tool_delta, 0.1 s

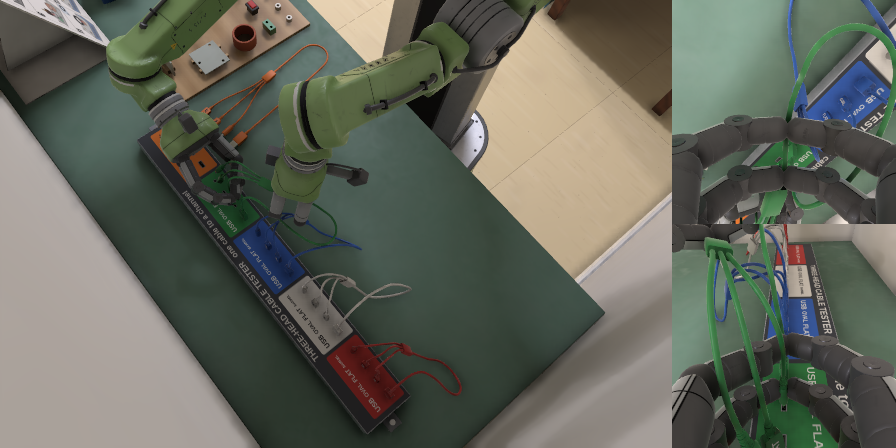R -113 904 395, 60 39 -70, -76 0 -65, 0, tips 18 -1 144, 18 7 145, -18 7 146, -18 -8 145. L -13 848 369, -11 99 2, -22 0 -98, 0, tips 18 8 131, 18 -5 131, -18 -6 131, -18 7 131. Base. Camera 980, 6 93 36, 100 -6 0

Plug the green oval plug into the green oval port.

R496498501497501499500t500538466i500449447m500447443r500552446 L500500500t500485489i500522483m500522483r500479484 B500500500
